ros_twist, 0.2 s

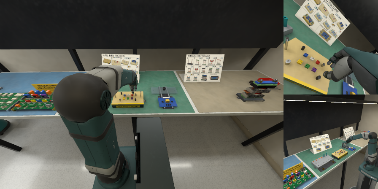R -13 -483 151, 0 0 -100, -18 -98 0, 24, tips 15 27 124, 22 67 126, 4 66 125. Base. Head -92 43. Camera -60 90 648, -2 -73 -68, -100 3 0

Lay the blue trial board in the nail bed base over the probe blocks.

twist: {linear: {x: 0.000, y: 0.000, z: 0.000}, angular: {x: 0.00, y: 0.00, z: 0.00}}
gripper: {position: 0.024}
thumb: {thumb_x: 0.000, thumb_y: 0.000, thumb_z: 0.000}
index: {index_x: 0.000, index_y: 0.000, index_z: 0.000}
middle: {middle_x: 0.000, middle_y: 0.000, middle_z: 0.000}
cmd_vel: {linear: {x: -0.134, y: 0.000}, angular: {z: 0.00}}
head: {pan: 0.00, tilt: 0.00}
